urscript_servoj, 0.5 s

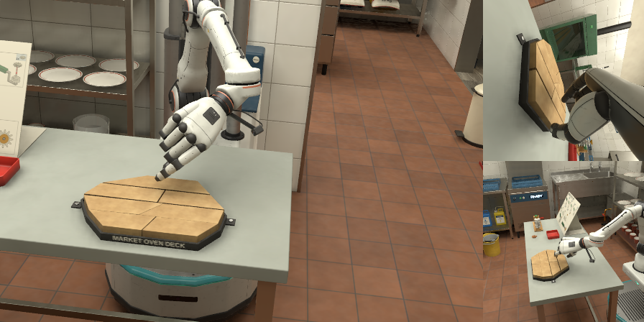R joints -19 13 94 -87 66 29, 718 0 68, 11 -68 -73, 97 -8 23, 38, tips 22 26 177, 22 108 178, 9 63 91, -14 61 80, -32 59 73. Torso joints 247. Base. Camera 1934 143 730, -89 2 -46, -1 100 7
servoj([-0.3280, 0.2258, 1.6355, -1.5175, 1.1473, 0.5058])
rq_move(183)
set_thumb([0.022, 0.026, 0.177])
set_index([0.022, 0.108, 0.178])
set_middle([0.009, 0.063, 0.091])
set_ring([-0.014, 0.061, 0.080])
set_little([-0.032, 0.059, 0.073])
set_torso([0.247])
set_base([0.000, 0.000, 0.0000])

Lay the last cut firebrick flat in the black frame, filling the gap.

servoj([-0.1458, 0.1433, 1.4145, -0.9866, 1.2128, -0.0728])
set_thumb([0.021, 0.025, 0.176])
set_index([0.022, 0.107, 0.178])
set_middle([0.009, 0.062, 0.105])
set_ring([-0.014, 0.059, 0.092])
set_little([-0.030, 0.054, 0.083])
